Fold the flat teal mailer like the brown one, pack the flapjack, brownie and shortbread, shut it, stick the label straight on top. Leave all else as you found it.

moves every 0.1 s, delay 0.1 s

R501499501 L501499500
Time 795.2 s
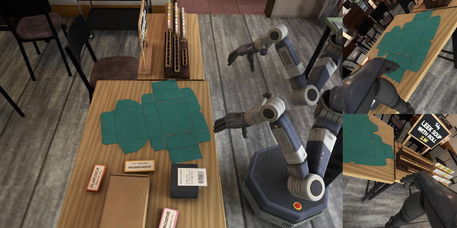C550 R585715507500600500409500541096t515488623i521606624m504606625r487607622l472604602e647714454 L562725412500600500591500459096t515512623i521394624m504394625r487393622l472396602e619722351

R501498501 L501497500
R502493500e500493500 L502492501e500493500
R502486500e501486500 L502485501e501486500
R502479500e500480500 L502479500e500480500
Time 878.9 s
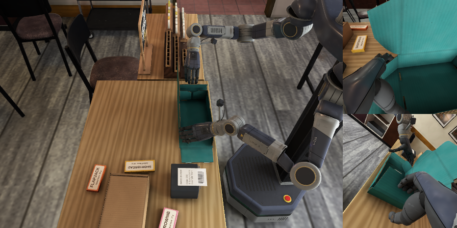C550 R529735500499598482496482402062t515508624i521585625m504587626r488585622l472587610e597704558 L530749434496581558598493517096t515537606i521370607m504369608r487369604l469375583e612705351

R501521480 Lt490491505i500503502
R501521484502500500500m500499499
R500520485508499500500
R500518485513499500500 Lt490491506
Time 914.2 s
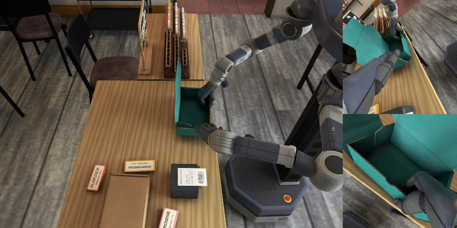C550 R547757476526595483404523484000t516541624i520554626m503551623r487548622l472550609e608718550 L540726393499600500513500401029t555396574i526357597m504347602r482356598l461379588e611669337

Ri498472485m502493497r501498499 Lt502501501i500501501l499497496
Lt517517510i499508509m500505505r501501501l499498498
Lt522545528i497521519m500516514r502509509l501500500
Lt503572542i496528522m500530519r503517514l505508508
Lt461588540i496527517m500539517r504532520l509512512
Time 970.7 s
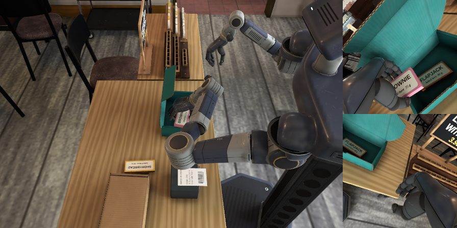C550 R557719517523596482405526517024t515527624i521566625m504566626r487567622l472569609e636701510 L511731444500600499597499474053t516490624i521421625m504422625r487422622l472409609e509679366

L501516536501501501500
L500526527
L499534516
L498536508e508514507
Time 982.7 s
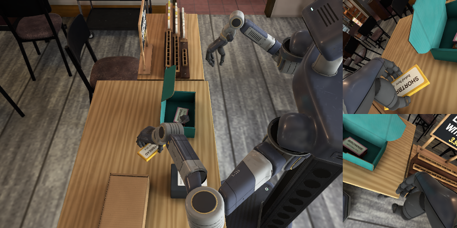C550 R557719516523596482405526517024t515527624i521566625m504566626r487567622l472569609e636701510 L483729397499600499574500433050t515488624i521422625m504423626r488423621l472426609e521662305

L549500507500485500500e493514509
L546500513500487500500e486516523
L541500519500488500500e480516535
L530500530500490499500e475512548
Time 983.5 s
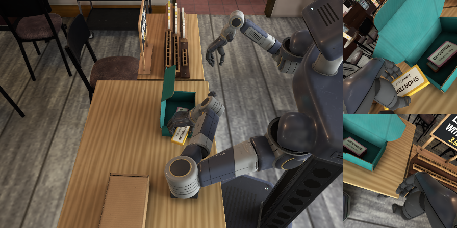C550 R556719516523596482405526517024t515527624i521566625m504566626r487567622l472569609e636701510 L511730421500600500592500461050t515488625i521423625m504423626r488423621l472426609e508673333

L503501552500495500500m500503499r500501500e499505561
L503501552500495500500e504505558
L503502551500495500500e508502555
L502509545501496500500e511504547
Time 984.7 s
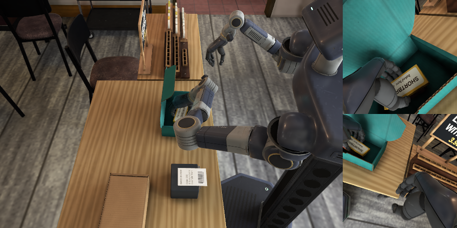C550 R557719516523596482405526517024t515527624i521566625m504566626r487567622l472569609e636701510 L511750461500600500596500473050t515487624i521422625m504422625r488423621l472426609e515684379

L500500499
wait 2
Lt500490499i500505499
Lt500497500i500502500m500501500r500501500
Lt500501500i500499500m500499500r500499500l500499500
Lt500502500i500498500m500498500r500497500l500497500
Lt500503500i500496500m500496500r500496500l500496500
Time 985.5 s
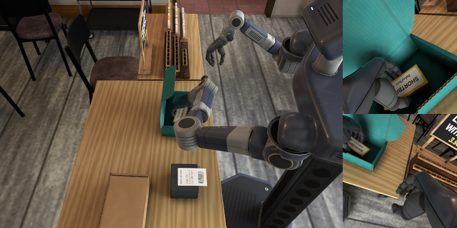C550 R557719516523596482405526517024t515527624i521566625m504566626r487567622l472569609e636701510 L511750461500600500596500473054t515490625i521421626m504421625r488422621l472425609e515684379

Lt500504500i500495500m500495500r500495500l500495500
Lt500506500i500492500m500492500r500491500l501488500
Lt500504500
Lt500502500m500496500
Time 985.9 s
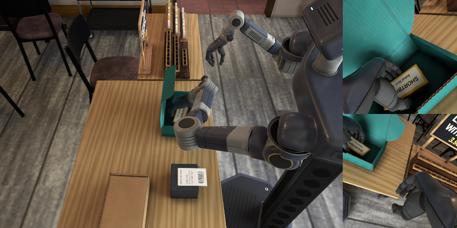C550 R557719516523596482405526517024t515527624i521566625m504566626r487567622l472569609e636701510 L511750461500600500596500473067t515495625i521413626m504413625r488413621l472412609e515684379

Ll500498500
L501497499l500498499
L501482498t500499500
L501466498
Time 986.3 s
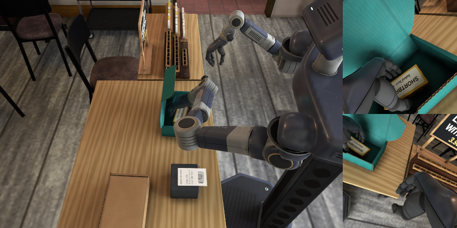C550 R557719516523596482405526517024t515527624i521566625m504566626r487567622l472569609e636701510 L511747461500600500596500473068t515495625i521412626m504412625r488411621l473412610e514683379

L502459496e494480499
L504461494e494480498
L503476496
L502493498
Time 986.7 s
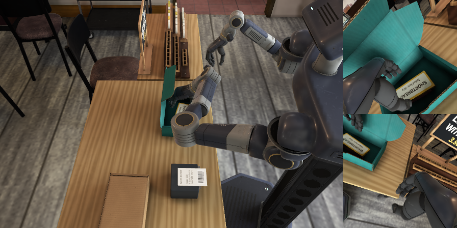C550 R557719516523596482405526517024t515527624i521566625m504566626r487567622l472569609e636701510 L512733459500600500596500473068t515495625i521412626m504412625r488411621l474413610e512676378

L501499499
hold
L501499497t500496500i500503500m500504500r500504500l499500499
R500499496 L501496488t500489500i500511500m500512500r500512500l499508499
R499499493500501501500 L501492477t500489500i500511500m500512500r500512500l499507499
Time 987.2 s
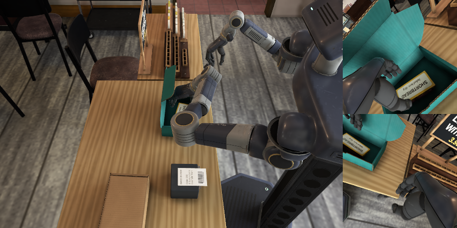C550 R557719516523596482405526517024t515527624i521566625m504566626r487567622l472569609e636701510 L512732459500600500596500473066t515494625i521413626m504413625r488412621l474414610e512676377

R497499489499502502500 L501488463t500489500i500511500m500512500r500512500l499506498e490495470
R495498485499503503500 L501486452501500500500t500490500i500512500m500512500r500512500l500509499e489494459
R494498481499503504500 L499488448502500498500t500490500i500506500m500505500r500505500l500505500e490497448
R494498479499504504500 L497490447503501497500t500497500i500506500m500505500r500505500l500506500e494499440
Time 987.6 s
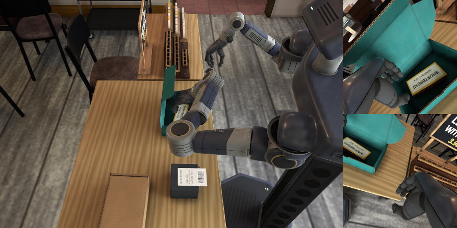C550 R554719511519596480405523520024t515527624i521566625m504566626r487567622l472569609e636704508 L512727442500600501596500473033t515478625i521430626m504431626r488430622l473426609e507674358

R493498478498504504500 L495491446504501496500t500496500l500504500e500500433
R492498478498504505500 L494492446505501496500t500493498i500506499m500503499e508501429
R492498477499504505500 L494492446505502496500t500497500i500501500m500501500e517502428
R493498477499505504500 L494492446505502496500e526501426
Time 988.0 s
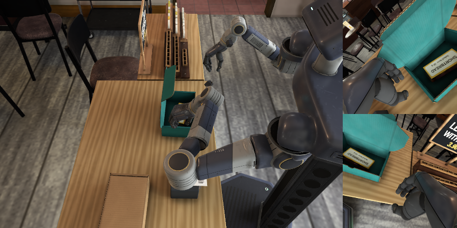C550 R551718502510597476405517526024t515527624i521566625m504566626r487567622l472569609e635708505 L510723419506599508596497471022t515471624i521435625m504434625r488433622l473431609e510674327

R493498477498504504500 L494492447505501496500e535500427
R493498479498504505500 L494491447505501496500e545499431
R494499482499504504500 L494492447505501496500e554499436
R496499485499503503500 L494492448505501496500e560498444
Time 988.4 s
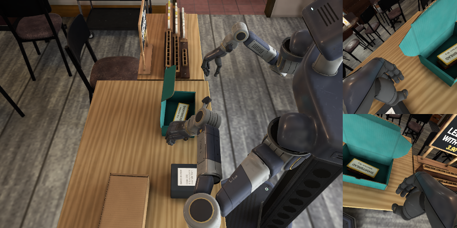C550 R547718492502596474406511532024t515527624i521566625m504566626r487567622l472569609e633712502 L508720396512598516595494468023t515472625i521434626m504434626r488433622l473431609e530674296

R497499489499502502500 L495493458504501497500e552497459
R498500493 L496495470503501498500
R499500497500500501500 L497498485
hold
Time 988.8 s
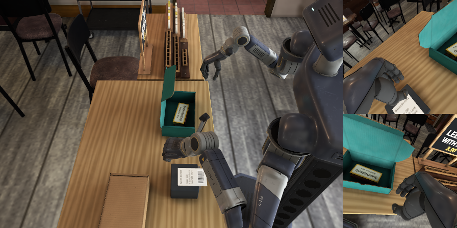C550 R545718488500596473406509534024t515527624i521566625m504566626r487567622l472569609e632713501 L506717379516596522594492466023t515472625i521434626m504434626r488433622l473431609e547674284

hold
hold
hold
L502499499
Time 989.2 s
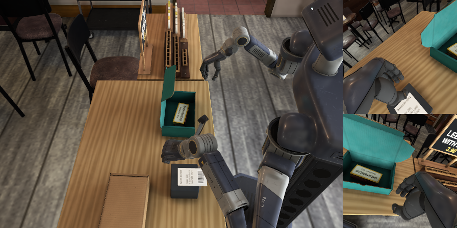C550 R545718488499596473406509534024t515527624i521566625m504566626r487567622l472569609e632713501 L506717380516596521594492466023t515472625i521434626m504434626r488433622l473431609e547674284

R502500500
hold
hold
R501499500
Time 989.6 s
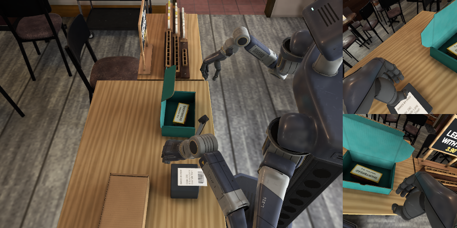C550 R545718488499596473406509534024t515527624i521566625m504566626r487567622l472569609e633713501 L506717379516596521594492466023t515472625i521434626m504434626r488433622l473431609e547673284

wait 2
B499497502
B497489507
B494476515
B492464522
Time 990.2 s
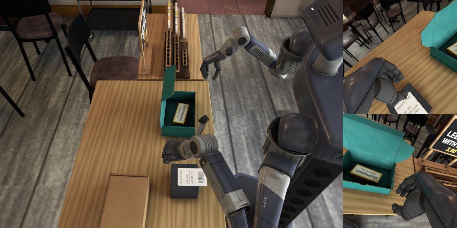C550 R545717489500596473406509532024t515527624i521566625m504566626r487567622l472569609e633713506 L507718379516596522594491468023t515472625i521434626m504434626r488433622l473431609e552673287

B490454528
B488447533
B486442537
B486439538
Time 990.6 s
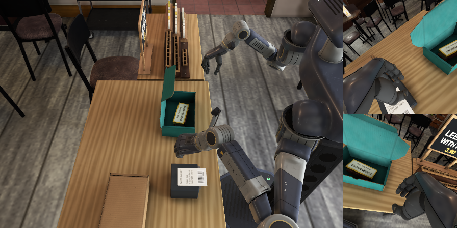C550 R549718502502596473403509524024t515527624i521566625m504566626r487567622l472569609e634713526 L521717389514596523597492476023t515472625i521434626m504434626r488433622l473431609e575673301

B487439538
L500500500 B488442536
B488448533
B490456528
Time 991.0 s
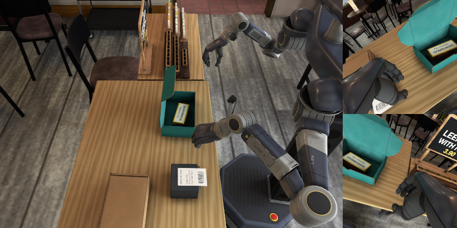C550 R551717515505596473401508514024t515527624i521566625m504566626r487567622l472569609e633713545 L534717400511596524599492486023t515472625i521434626m504434626r488433622l473431609e594674315

B492466522
B494477515
B497489507
hold
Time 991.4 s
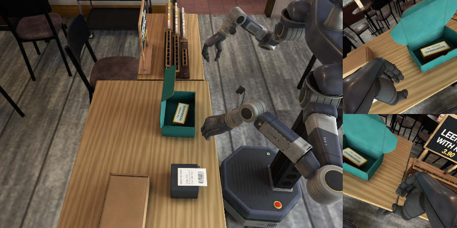C550 R551718524506596473401509507024t515527624i521566625m504566626r487567622l472569609e631713560 L543717408510596525599492493023t515472625i521434626m504434626r488433622l473431609e609674328

hold
hold
hold
hold
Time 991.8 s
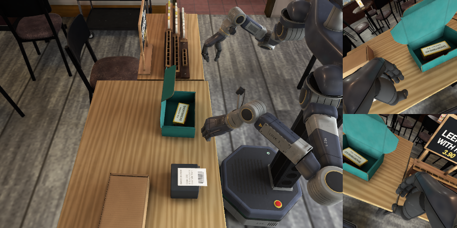C550 R551717523507596474401509506024t515527624i521566625m504566626r487567622l472569609e631713560 L543717407510596525599491494023t515472625i521434626m504434626r488433622l473431609e609674328

R495499501499502501500 L495499501501498501500
R485499498497504502500 L486499498503496501500
R473498497495506503500 L475498497505494502500
R463497496493509504500 L465497496507492503500
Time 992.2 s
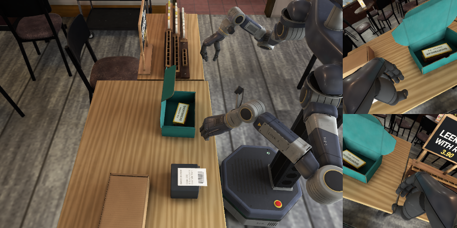C550 R546717523504596471401507510024t515527624i521566625m504566626r487567622l472569609e627713560 L539717407507596528600493497023t515472625i521434626m504434626r488433622l473431609e607676329

R457496496492511505500e474498499 L459496496508490503500e485510506
R455496496492511505500e474497498 L456496496509488504500e483509507
R454496496491512505500e473498496 L455496497509488504500e483511508
R454496495491512506500e473499494 L456496496509488504500e481512510
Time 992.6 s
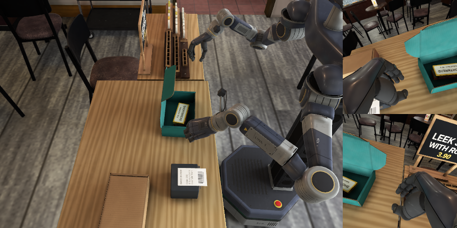C550 R526715521492591460403503525024t515527624i521566625m504566626r487567622l472569609e615712559 L519715406498591541599497513023t515472625i521434626m504434626r488433622l473431609e600680332

R454498494492512506500e473499492 L456497499509489504500e479513512
R454499492492511505500e473498491 L457499503508489504500e477512514
R457501490493510505500e473497490 L461502508508490504500e476511516
R462503490495508504500 L467503512506491503500
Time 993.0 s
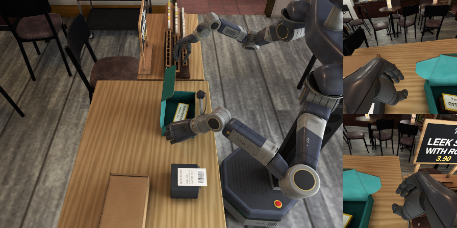C550 R505715517479584451409501541024t515527624i521566625m504566626r487567622l472569609e603711555 L499715407485585551596499529023t515472625i521434626m504434626r488433622l473431609e590685338

R472503492496506503500 L477502511504494502500
R483501494497504502500 L486501509503496502500
R493500497 L494500505
R499499500500501501500
